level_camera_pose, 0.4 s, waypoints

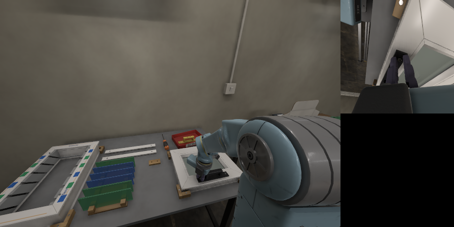R 149 495 375, 0 100 1, -73 0 68, 12. Camera 558, 0 40 92, 100 0 0
R537624344500600501427500568012

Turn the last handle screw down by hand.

R537624344500600501431499572000
